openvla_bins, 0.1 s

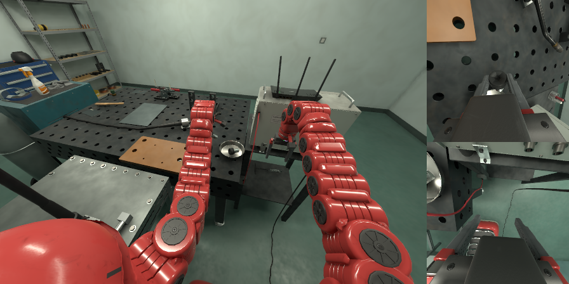R 315 78 711, 0 76 65, 97 17 -19, 80. L -21 -47 838, 4 41 91, 22 -89 39, 39. Camera 631, 0 -76 -66

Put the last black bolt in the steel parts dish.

128 128 128 128 128 128 255 144 132 128 122 129 123 97
